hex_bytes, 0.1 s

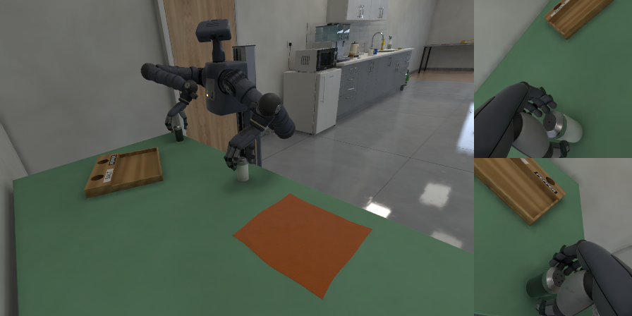R -338 375 1200, 0 100 0, -88 0 -47, 55, tips 15 11 125, 21 83 126, 4 81 125, -12 81 122, -27 83 109. L -12 375 748, 0 100 0, 95 0 31, 55, tips 15 -12 124, 21 -83 126, 4 -81 125, -12 -82 122, -27 -83 109. Base. Camera 444, -3 43 90, 100 7 0

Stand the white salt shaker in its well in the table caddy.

80280181C80080080077380080D8008007E37FA8017F17FA8008008008008008007FD80281A8008008007D5800800800800824800800800800800800800800800800800800800
